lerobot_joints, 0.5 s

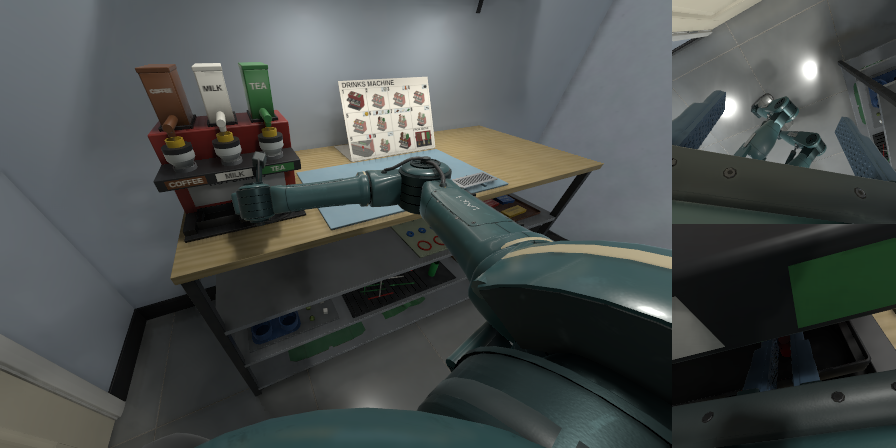R joints 83 33 -91 96 -159 79 87, 649 -179 50, 85 -26 -47, -28 -96 3, 14. L joints 147 78 -116 108 -69 114 -108, 339 400 193, 0 -1 -100, 64 -76 1, 110. Torso joints 231. Base. Head -34 38. Camera 101 -48 372, 65 -44 -62, -56 -83 0
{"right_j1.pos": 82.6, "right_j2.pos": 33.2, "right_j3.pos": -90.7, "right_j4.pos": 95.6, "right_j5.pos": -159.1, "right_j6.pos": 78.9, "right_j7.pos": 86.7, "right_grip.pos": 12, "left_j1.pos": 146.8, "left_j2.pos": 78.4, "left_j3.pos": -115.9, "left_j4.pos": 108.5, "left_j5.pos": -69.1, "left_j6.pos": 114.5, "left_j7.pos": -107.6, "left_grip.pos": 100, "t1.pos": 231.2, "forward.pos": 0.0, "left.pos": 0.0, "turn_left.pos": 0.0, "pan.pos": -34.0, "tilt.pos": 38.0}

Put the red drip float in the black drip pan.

{"right_j1.pos": 80.9, "right_j2.pos": 32.7, "right_j3.pos": -91.4, "right_j4.pos": 94.5, "right_j5.pos": -160.7, "right_j6.pos": 77.9, "right_j7.pos": 87.8, "right_grip.pos": 0, "left_j1.pos": 146.7, "left_j2.pos": 78.2, "left_j3.pos": -116.0, "left_j4.pos": 108.3, "left_j5.pos": -69.1, "left_j6.pos": 114.3, "left_j7.pos": -107.7, "left_grip.pos": 100, "t1.pos": 231.1, "forward.pos": 0.0, "left.pos": -0.1, "turn_left.pos": 0.0, "pan.pos": -33.9, "tilt.pos": 37.9}
